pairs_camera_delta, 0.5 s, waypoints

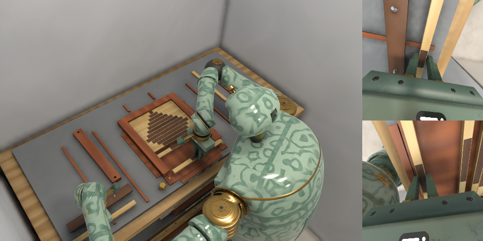R 69 135 1300, -5 65 76, -63 -61 49, 17. L -267 352 1129, 1 62 78, 60 62 -50, 22. Base. Camera 1137, 5 -65 -76

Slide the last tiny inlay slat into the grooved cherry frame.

R: position x=-12 y=+18 z=+25 rotation rx=-0.4 ry=-0.1 rz=+0.1 grip=-5 | L: position x=+1 y=+1 z=+2 rotation rx=-0.1 ry=-0.1 rz=+0.0 grip=-10 | base forward=+0 left=+0 turn_left=+0.0
